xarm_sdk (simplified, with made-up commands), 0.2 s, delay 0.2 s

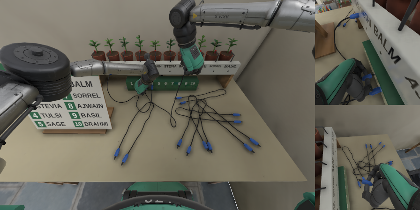R 570 -133 216, 47 11 -88, -56 -73 -39, 2, tips 18 34 106, 18 57 108, 6 44 63, -10 42 56, -22 41 51. L 643 71 34, 41 -29 -86, 0 -95 32, 1, tips 18 -37 106, 18 -61 107, 7 -45 62, -10 -44 56, -23 -42 51. Base. Head 0 43. Camera 136 0 490, 64 0 -77, 0 -100 0
right.set_servo_cartesian([570.0, -133.3, 215.8, -155.9, -16.2, -44.6])
right.set_gripper_position(19)
right.move_thumb(17.7, 33.8, 106.0)
right.move_index(18.4, 57.4, 107.7)
right.move_middle(6.4, 44.4, 63.1)
right.move_ring(-10.4, 42.0, 56.3)
right.move_little(-21.7, 40.9, 51.2)
left.set_servo_cartesian([643.0, 70.7, 34.0, 159.5, -23.0, 8.5])
left.set_gripper_position(4)
left.move_thumb(18.0, -37.4, 105.7)
left.move_index(18.1, -60.5, 107.2)
left.move_middle(6.7, -45.2, 62.4)
left.move_ring(-10.5, -43.7, 55.8)
left.move_little(-22.7, -42.4, 50.9)
base.move(0.0, 0.0, 0.0)
head.move(0.1, 42.9)

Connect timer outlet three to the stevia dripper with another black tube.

right.set_servo_cartesian([570.3, -133.4, 215.6, -155.9, -16.2, -44.6])
right.set_gripper_position(0)
right.move_thumb(18.3, 38.6, 103.7)
right.move_index(19.4, 50.8, 103.7)
right.move_middle(6.4, 44.5, 63.1)
right.move_ring(-10.7, 42.2, 56.1)
right.move_little(-21.2, 40.9, 51.0)
left.set_servo_cartesian([651.9, 69.3, 34.4, 159.5, -23.0, 8.5])
left.set_gripper_position(0)
left.move_thumb(21.0, -56.9, 93.2)
left.move_index(22.3, -41.1, 94.7)
left.move_middle(6.8, -45.2, 62.5)
left.move_ring(-10.5, -42.7, 55.8)
left.move_little(-21.7, -41.4, 50.9)
